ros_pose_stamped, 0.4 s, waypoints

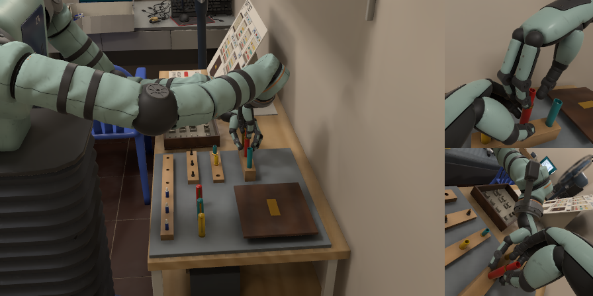R 552 -11 108, 1 -1 -100, -15 99 -1, 15, tips 13 26 104, 20 53 105, 5 54 105. L 552 -5 67, 0 -82 -58, -100 1 0, 17, tips 13 -24 104, 20 -54 105, 5 -55 106. Base. Camera 391 -1082 661, 8 87 -48, 100 -9 0
right_pose: {position: {x: 0.5519, y: -0.0105, z: 0.1085}, orientation: {x: -0.074, y: 0.997, z: -0.003, w: 0.002}}
right_gripper: {position: 0.0153}
right_thumb: {thumb_x: 0.0129, thumb_y: 0.0256, thumb_z: 0.1042}
right_index: {index_x: 0.0202, index_y: 0.0534, index_z: 0.1048}
right_middle: {middle_x: 0.0053, middle_y: 0.0537, middle_z: 0.1051}
left_pose: {position: {x: 0.5515, y: -0.0050, z: 0.0667}, orientation: {x: 0.625, y: -0.630, z: 0.325, w: 0.326}}
left_gripper: {position: 0.0174}
left_thumb: {thumb_x: 0.0129, thumb_y: -0.0244, thumb_z: 0.1042}
left_index: {index_x: 0.0198, index_y: -0.0541, index_z: 0.1049}
left_middle: {middle_x: 0.0051, middle_y: -0.0547, middle_z: 0.1057}
base: {forward: 0.0000, left: 0.0000, turn_left: 0.000}

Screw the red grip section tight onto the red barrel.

right_pose: {position: {x: 0.5522, y: -0.0080, z: 0.1090}, orientation: {x: -0.257, y: 0.966, z: -0.001, w: 0.000}}
right_gripper: {position: 0.0154}
right_thumb: {thumb_x: 0.0131, thumb_y: 0.0262, thumb_z: 0.1042}
right_index: {index_x: 0.0203, index_y: 0.0527, index_z: 0.1047}
right_middle: {middle_x: 0.0052, middle_y: 0.0535, middle_z: 0.1051}
left_pose: {position: {x: 0.5515, y: -0.0040, z: 0.0667}, orientation: {x: 0.625, y: -0.630, z: 0.326, w: 0.327}}
left_gripper: {position: 0.0176}
left_thumb: {thumb_x: 0.0132, thumb_y: -0.0248, thumb_z: 0.1042}
left_index: {index_x: 0.0198, index_y: -0.0542, index_z: 0.1049}
left_middle: {middle_x: 0.0051, middle_y: -0.0545, middle_z: 0.1057}
